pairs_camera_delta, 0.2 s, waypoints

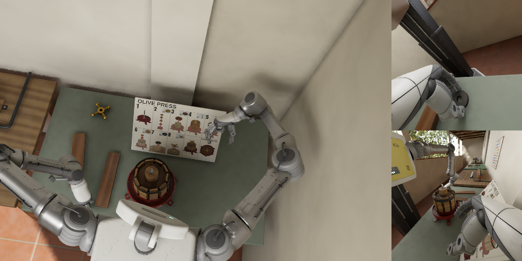R 104 48 1663, -17 87 46, -98 -17 -5, 72, tips 11 7 134, 26 94 135, 7 95 135, -11 43 71. L -513 327 1729, -12 43 90, -50 -80 32, 38, tips 14 -22 134, 26 -75 135, 7 -77 135, -11 -43 71. Base. Camera 1769, 11 -42 -90

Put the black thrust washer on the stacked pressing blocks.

R: position x=+0 y=+0 z=+0 grip=+1 thumb thumb_x=+0 thumb_y=+0 thumb_z=+0 index index_x=+0 index_y=+0 index_z=+0 middle middle_x=+0 middle_y=+1 middle_z=+0 ring ring_x=+0 ring_y=+0 ring_z=+0 | L: position x=+0 y=+0 z=+0 grip=-17 thumb thumb_x=+1 thumb_y=-8 thumb_z=-1 index index_x=-1 index_y=+4 index_z=-1 middle middle_x=+0 middle_y=+3 middle_z=-1 ring ring_x=+0 ring_y=+0 ring_z=-2
